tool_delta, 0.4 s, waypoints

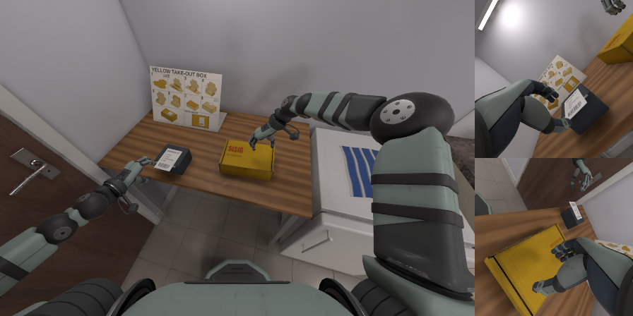R 107 487 444, 14 99 5, -99 14 -1, 63, tips 13 1 105, 18 77 105, 3 78 105, -11 77 102. L -332 503 335, 17 81 57, -22 59 -78, 44, tips 12 -11 104, 20 -68 105, 5 -68 105, -9 -34 55. Base. Head 0 52. Camera 635, 0 78 62, 100 0 0

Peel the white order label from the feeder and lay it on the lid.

R500500500500500500499t500500500i500501500m500500500r500500500 L494496552507499500501t500499500i500501500m500500500r500500500 E500499
